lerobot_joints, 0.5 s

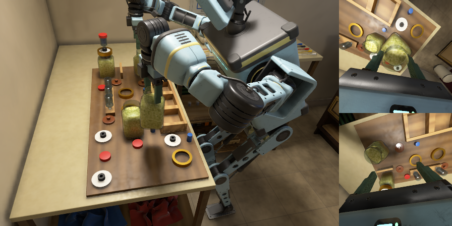R joints 124 52 -65 106 100 -115 57, 475 -286 241, 0 0 -100, 1 100 0, 110. L joints 142 39 -87 101 -70 103 -99, 480 181 263, 0 1 -100, -27 96 1, 66. Torso joints 356. Base. Camera 595 833 735, -20 -74 -64, -97 22 5
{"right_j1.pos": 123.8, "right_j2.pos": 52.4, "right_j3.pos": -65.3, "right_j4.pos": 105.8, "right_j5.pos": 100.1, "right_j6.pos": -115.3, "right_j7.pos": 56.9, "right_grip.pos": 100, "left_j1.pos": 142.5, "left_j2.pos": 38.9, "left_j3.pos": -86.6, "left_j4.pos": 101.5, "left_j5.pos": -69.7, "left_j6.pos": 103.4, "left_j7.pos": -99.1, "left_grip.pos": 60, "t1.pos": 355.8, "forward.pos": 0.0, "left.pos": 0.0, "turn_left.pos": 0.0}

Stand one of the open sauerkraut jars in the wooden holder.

{"right_j1.pos": 123.8, "right_j2.pos": 52.5, "right_j3.pos": -65.3, "right_j4.pos": 105.9, "right_j5.pos": 100.1, "right_j6.pos": -115.2, "right_j7.pos": 56.9, "right_grip.pos": 100, "left_j1.pos": 146.5, "left_j2.pos": 29.6, "left_j3.pos": -86.3, "left_j4.pos": 111.7, "left_j5.pos": -62.9, "left_j6.pos": 96.8, "left_j7.pos": -70.6, "left_grip.pos": 47, "t1.pos": 356.5, "forward.pos": 0.0, "left.pos": 0.1, "turn_left.pos": 0.0}
